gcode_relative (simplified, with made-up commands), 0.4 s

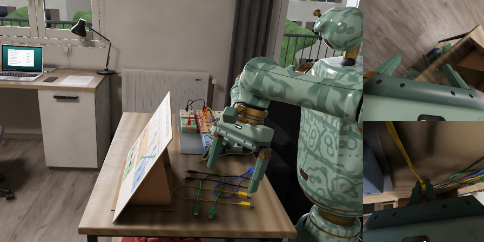R 479 -133 23, 58 34 -74, -49 87 1, 12. L 503 344 237, 20 15 -97, 57 -82 -1, 110. Base. Camera 662 932 582, -7 -93 -36, -100 5 6

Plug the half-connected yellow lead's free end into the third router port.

T1 G91 G1 X-5.2 Y-8.6 Z50.5 A-5.6 B9.4 C7.0 S0.0
